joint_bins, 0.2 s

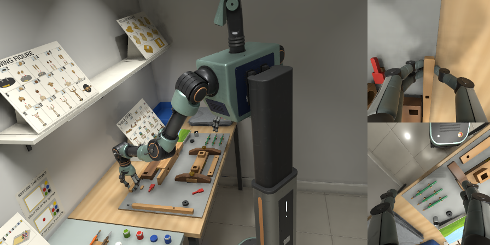R joints 5 0 107 0 -112 -90, 433 -238 162, 0 0 -100, 0 100 0, 126, tips 0 -75 146, 12 74 147, -12 74 147. L joints 22 18 55 18 -79 -156, 515 402 30, 0 -1 -100, 82 57 0, 15, tips 0 17 145, 12 -15 146, -12 -15 146. Torso joints 874. Base. Camera -788 893 992, 75 -51 -42, -62 -77 -15

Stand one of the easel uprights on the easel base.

128 128 128 128 128 128 255 128 128 128 128 128 128 128 128 128 122 135 132 135 128 125 0 128 128 128 128 128 128 128 128 128 128 128 128 128
